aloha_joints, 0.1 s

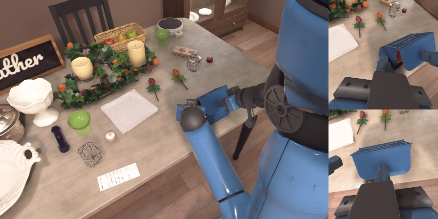R joints -38 -7 112 -20 -67 29, 472 1 144, 67 12 -73, 18 -98 0, 0. L joints -2 -16 117 23 -53 -31, 493 132 151, 72 -33 -61, -45 -89 -4, 0. Torso joints 720. Base. Camera -10 425 787, 62 -24 -74, -39 -92 -3
[-0.035, -0.283, 2.037, 0.400, -0.917, -0.547, 0.00, -0.663, -0.121, 1.959, -0.350, -1.174, 0.508, 0.00, 0.720, 0.000, 0.000, 0.000]

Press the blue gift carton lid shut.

[0.070, -0.113, 1.970, 0.588, -1.255, -0.826, 0.00, -0.679, -0.154, 1.915, -0.435, -1.020, 0.584, 0.00, 0.720, 0.000, 0.000, 0.000]
